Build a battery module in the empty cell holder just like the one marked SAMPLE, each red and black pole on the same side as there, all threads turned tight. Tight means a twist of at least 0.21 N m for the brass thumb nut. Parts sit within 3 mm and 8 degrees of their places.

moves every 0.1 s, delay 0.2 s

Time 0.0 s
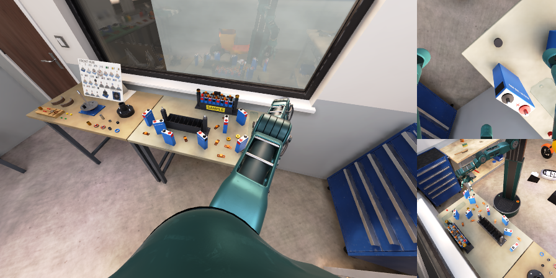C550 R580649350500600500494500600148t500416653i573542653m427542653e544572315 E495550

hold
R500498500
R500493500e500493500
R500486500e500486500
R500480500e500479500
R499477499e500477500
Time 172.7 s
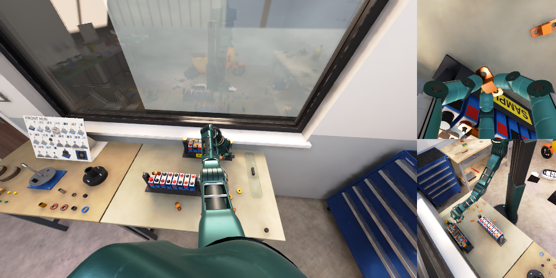C546 R522674380504600508400504498017t500485652i517510652m486508653e504614309 E534546

R500478500i488494495m513495494e500478501
R500481500i488494495m513495494e500478501
R500485500i488494495m513495494e500478501
R500490500i488494494m513496494e500485501
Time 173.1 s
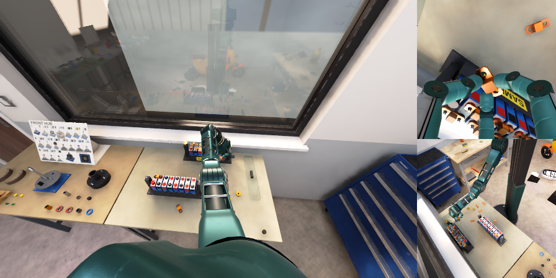C546 R522674380504600508400504498017t500485652i517510652m487508653e504614309 E534546

Ri488494494m513496494
Ri488494494m513496494
Ri488494495m513496494
Ri488494495m513496494
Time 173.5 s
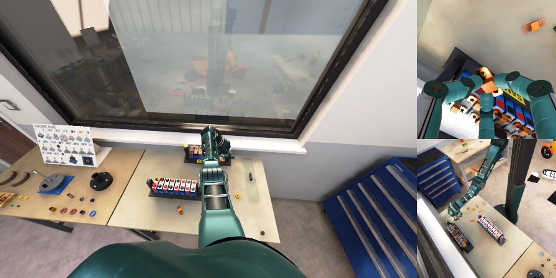C546 R522676380504600508400504498016t500485652i517510652m487508653e504614310 E534546

Ri488494495m513496494
R499500499i488494494m513496494
R493500497499500500500i488494494m513496494
R483500494498499499500i488494494m513496494
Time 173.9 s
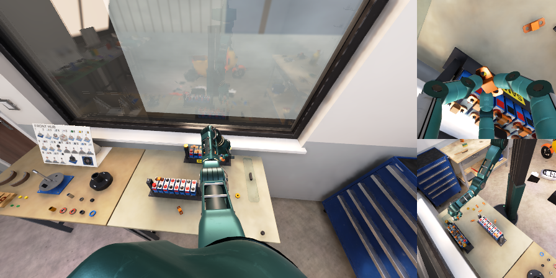C546 R522676380504600508400504498017t500485652i517510652m487508653e504614309 E534546

R470501490497498499500i488494494m513496493
R459502485497497499500m513496494
R449502481497496498500m513496494
R444501478497496498500m513496494
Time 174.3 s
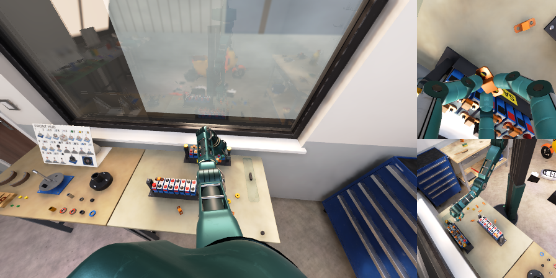C546 R515676378505600505400505497016t500485652i517510652m487508653e500616308 E534546

R443501476497495499500t500508497m513496494
R444501476498494499500m513496494
R445501475499493500500m513496494
R445501474500493500500i488494494m513496494
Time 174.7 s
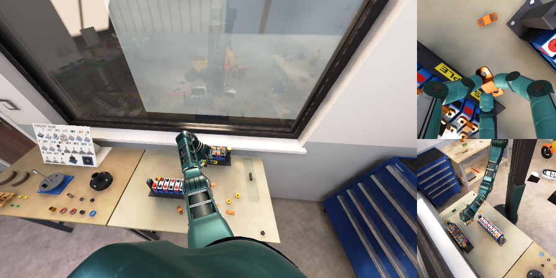C546 R494677370507600502401507491016t500485652i517510652m487508653e488620303 E534546

R445502473501492501500i488494494m513497494
R445501473502491501500i488494495m513497494
R446503471503490502500i488494495m513497494
R449504472504490502500i488494495m513497494
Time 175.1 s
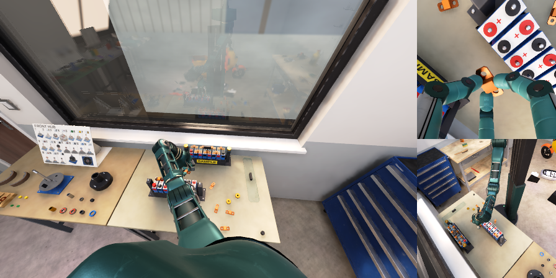C546 R466677358507600503403508479016t500485653i517510652m486508653e476623294 E534546

R455505474504491502500i488494494m513497494
R464505478504492503500t501507496i488494494m513497494
R476505484503494503500i488494494m513497494
R486504490501496501500i488494494m513497494
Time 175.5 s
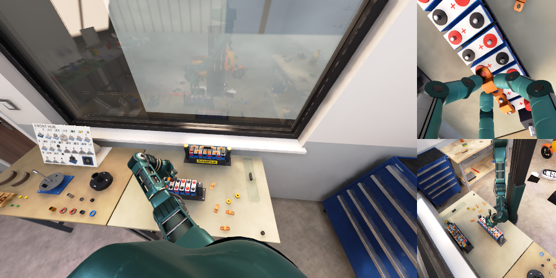C546 R444679346505599510407508465017t500485653i517510652m486508653e468626285 E534546

R494502496500498501500m513497494
Ri488494495m513497494
Ri488494495m513497494
Ri488494494m513497494
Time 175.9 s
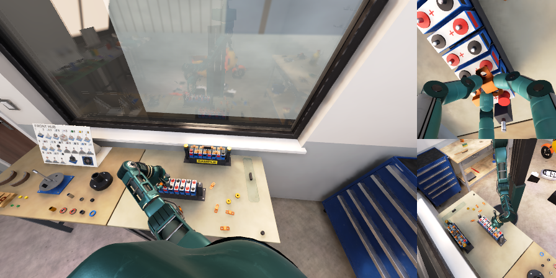C546 R436681342502599513409507459017t500485652i517510652m487508653e466628281 E534546

Ri488494494m513497494
R500500500501501500500t501507497i488494494m513497494
R500502500t501507497i488494494m513497494
R500504500501502501500t501507497i488494494m513497494
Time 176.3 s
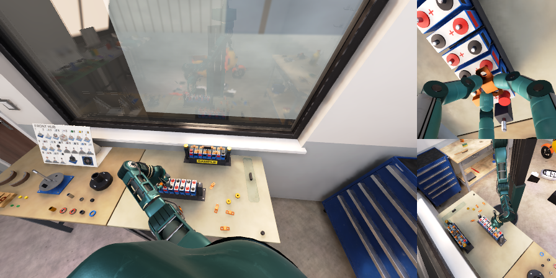C546 R436681342501599513409506459017t500485652i517510652m487508653e466628280 E534546

R500505500501502501500t501507497i488494494m513497494
R501506500t501507497i488494494m513497494
R500507499500501500500t501507497i488494495m513498494
R500506499t501507497i488494495m513498494
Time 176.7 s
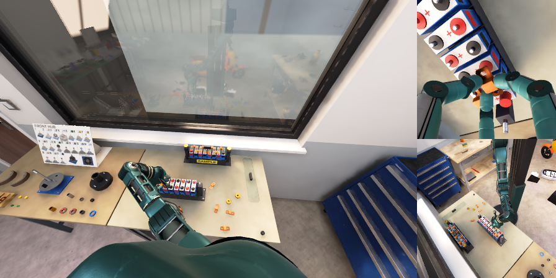C546 R436682342501599514408506462017t500485652i517510652m487508653e466628280 E534546

R500505500t501507497i488494494m513498494
Rt501507497i488494494m513498494
R501502500t501507497i488494494m513498494
Rt501507497i488494494m513498494
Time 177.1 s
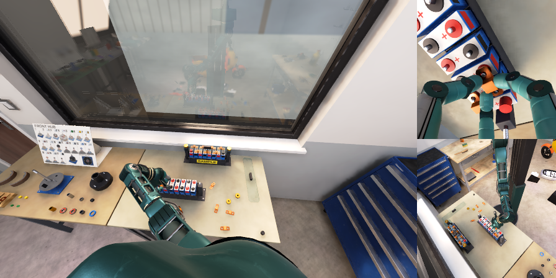C546 R436685342501599514407506463017t500485652i517510652m487508653e466628280 E534546

Rt501507497i488494494m513498494
Rt501507497i488494494m513498494
Rt501507497i488494494m513498494
Rt500504498i492496497m509499497
Rt500501499i498499499m502500499
Rt500499500i501500500m499500500
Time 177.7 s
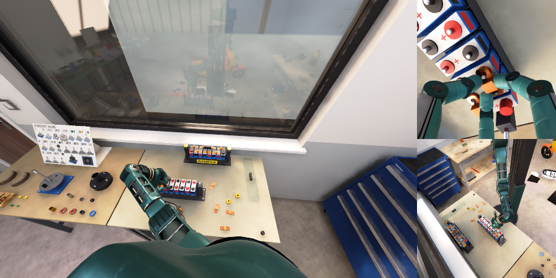C546 R436686342501599514407506463017t500485652i517510652m487508653e466628280 E534546

Rt500499500i501501500m499501500
Rt500498500i502501500m498501500
Rt500497500i502501500m498501500
Rt500494500i505503500m495503500
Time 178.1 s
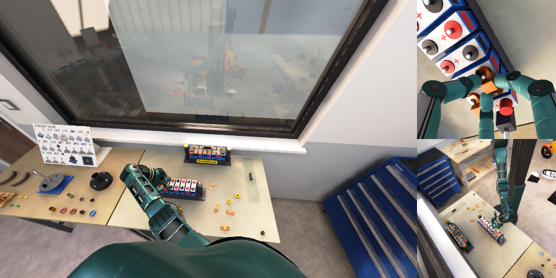C546 R436686342501599514407506463020t500483653i518510652m485509653e466628280 E534546

Ri503502500
Ri501501500
Ri499499500m498501499
hold
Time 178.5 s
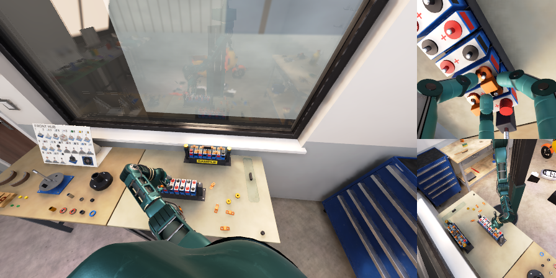C546 R436686342501599514407506463029t500478653i522512652m481511653e466628280 E534546

hold
R500496500
R500491500
R500487498500499500500
R501486494499497500500t500497500i502501500m498501500
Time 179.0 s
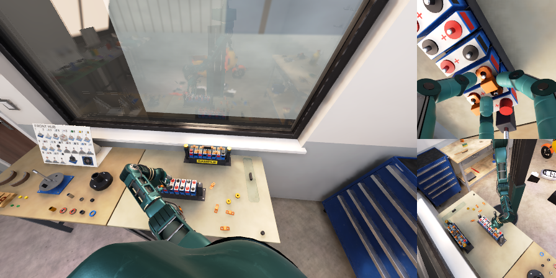C546 R436685342501599515407506463030t500477653i521512652m479512652e466628280 E534546

R504490487497494500500
R507496482495492500500
R511506478495492499500
R514515476494492499500
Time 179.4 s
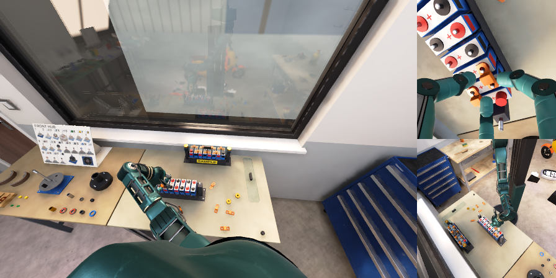C546 R437680339500599513409505458033t500475653i522512652m478513652e468631278 E534546

R517522477494494500500
R520526480495497501500
R524532482495498502500
R527536483496499502500
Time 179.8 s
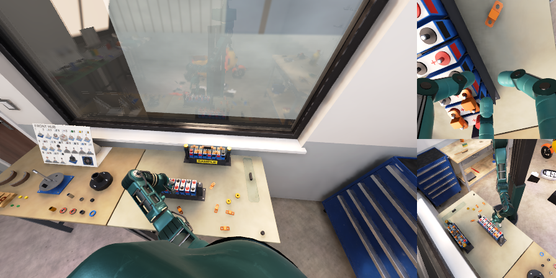C546 R442685329500600504415502448035t500474653i522513652m478513652e474638271 E534546

R527535484497500503500
R524532485497500503500
R518524489498500503500
R511515493499500502500
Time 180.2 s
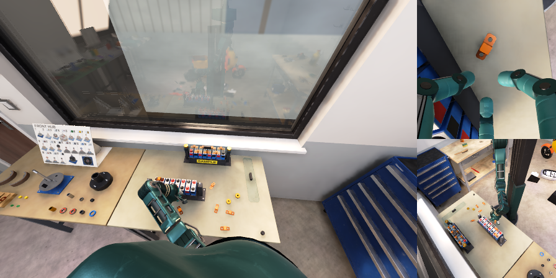C546 R453700320496600498416496447035t500474653i522513652m478513652e485644263 E534546

R505507497
hold
hold
hold
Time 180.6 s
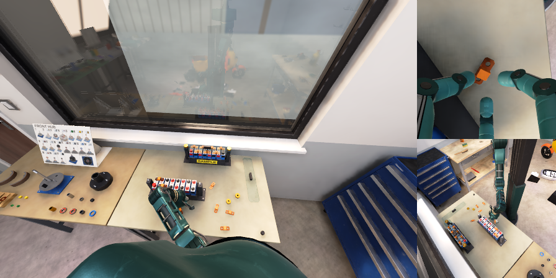C546 R459708317493600496416492447035t500474653i522513652m478513652e490647259 E534546

R500502500
R500505500
R499508500
R499511500499500500500
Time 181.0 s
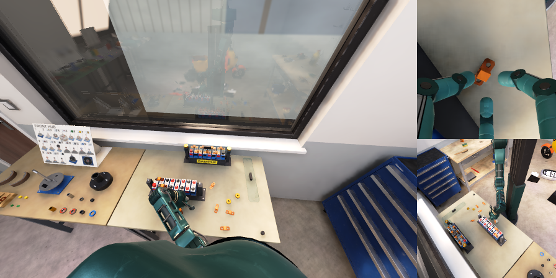C546 R459708317493600496416492447035t500474653i522513652m478513652e490647259 E534546

R500512500
R501511500
R500508500
R500505500
